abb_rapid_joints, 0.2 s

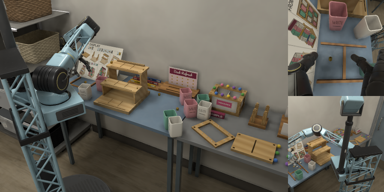R joints -40 74 55 72 -64 95 -108, 410 624 113, 14 -50 -85, -88 -45 12, 104, tips 0 -69 176, 30 124 157, 0 58 178, -30 124 157. Torso joints 599. Base. Camera -137 -1249 1020, 43 74 -52, 85 -52 -3
MoveAbsJ [-40.2,73.8,54.8,72.3,-64.0,95.2,-108.0], vmax, fine, tool0;
g_MoveTo 104.0;
Set_thumb [0.0,-69.3,176.1];
Set_index [30.3,124.4,157.2];
Set_middle [0.0,58.0,177.9];
Set_ring [-30.3,124.5,157.0];
Set_torso [599.3];
Set_base [0.0,0.0,0.0];

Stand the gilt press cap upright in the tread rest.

MoveAbsJ [-40.6,74.0,54.3,72.3,-64.5,95.3,-108.0], vmax, fine, tool0;
g_MoveTo 86.4;
Set_thumb [0.0,-60.3,176.1];
Set_index [30.3,124.8,156.9];
Set_middle [0.0,47.0,177.9];
Set_ring [-30.3,124.4,157.1];
